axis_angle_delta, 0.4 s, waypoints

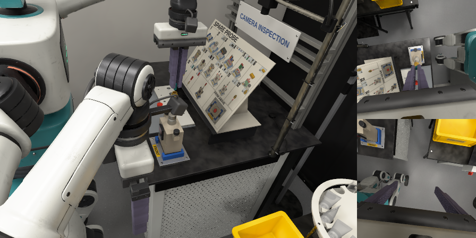R 230 -350 224, 0 0 -100, 0 -100 0, 128. L 426 -60 283, 0 0 -100, -100 1 0, 8. Base. Camera 179 -633 653, 33 70 -63, 93 -35 9

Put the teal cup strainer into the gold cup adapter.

right position: 0.0 0.0 0.0
left position: 0.0 0.0 -0.8; rotation: -0.78 -0.55 -0.28 0.2; gripper: 0.0
base: 0.0 0.0 0.0
